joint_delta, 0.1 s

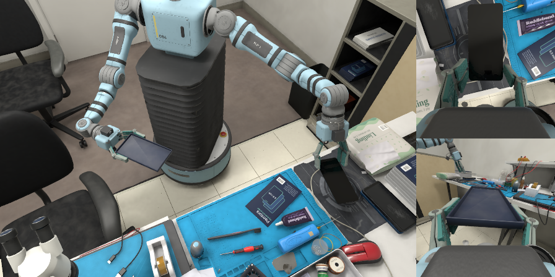R joints 46 0 33 91 -82 -105, 532 20 60, 13 99 0, 99 -13 8, 96. L joints 37 68 57 50 -85 -4, 391 685 99, 34 26 -90, 49 -87 -6, 73. Torso joints 193. Camera 1002 486 882, -58 -22 -79, -33 94 -2

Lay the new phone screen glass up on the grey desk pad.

R503500492501501496491 L460519468505540542497
